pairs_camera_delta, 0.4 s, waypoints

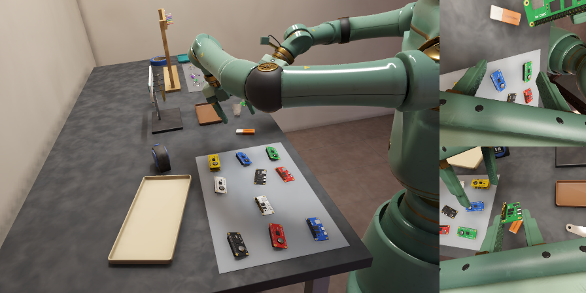R 111 -174 1011, -64 77 7, -45 -44 78, 30. L 54 -95 944, 45 74 50, 88 -28 -38, 79. Camera 537, -9 -84 -53

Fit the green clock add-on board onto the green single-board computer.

R: position x=+0 y=+0 z=+0 grip=-10 | L: position x=-7 y=+32 z=-16 rotation rx=+1.2 ry=+10.0 rz=+14.9
